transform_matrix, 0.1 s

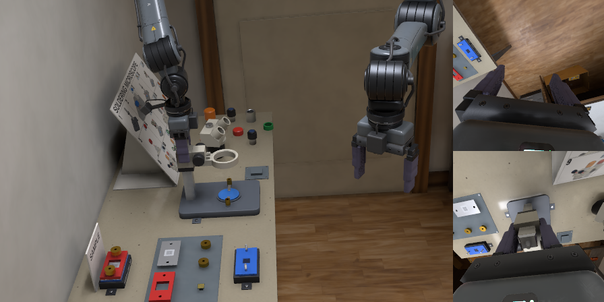R 401 -246 164, 0 0 -100, -83 -56 0, 45. L 479 360 314, 0 0 -100, 0 100 0, 94. Base. Camera 1498 827 1027, -66 -56 -49, -60 79 -10
right matrix: 0.563 -0.827 -0.001 0.401 -0.827 -0.563 0.002 -0.246 -0.002 -0.001 -1.000 0.164; gripper: 0.045
left matrix: -1.000 0.000 0.000 0.479 0.000 1.000 0.000 0.360 0.000 0.000 -1.000 0.314; gripper: 0.094
base: 0.000 0.000 0.000

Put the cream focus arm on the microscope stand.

right matrix: 0.563 -0.827 -0.003 0.401 -0.827 -0.563 0.003 -0.246 -0.004 0.001 -1.000 0.164; gripper: 0.057
left matrix: -1.000 0.000 0.000 0.479 0.000 1.000 0.000 0.360 0.000 0.000 -1.000 0.313
base: 0.000 0.000 0.001
